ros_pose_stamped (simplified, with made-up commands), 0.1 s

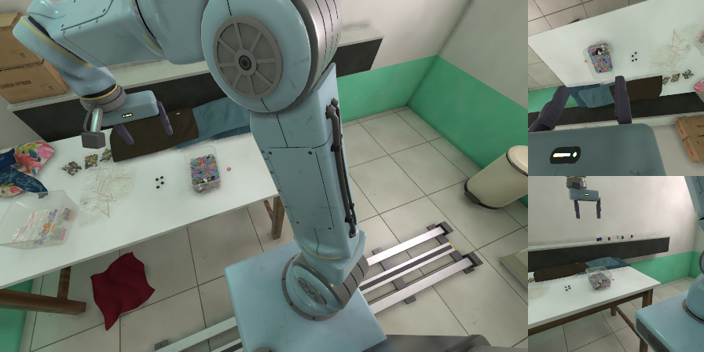R 426 305 999, 0 0 -100, 0 100 0, 72. Camera 8 159 1338, 54 -20 -82, -35 -94 0
pose: {position: {x: 0.4257, y: 0.3046, z: 0.9986}, orientation: {x: 0.000, y: -1.000, z: 0.000, w: 0.000}}
gripper: {position: 0.0716}

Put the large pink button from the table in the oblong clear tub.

pose: {position: {x: 0.4312, y: 0.2960, z: 0.9896}, orientation: {x: -0.040, y: -0.999, z: -0.008, w: 0.007}}
gripper: {position: 0.0646}
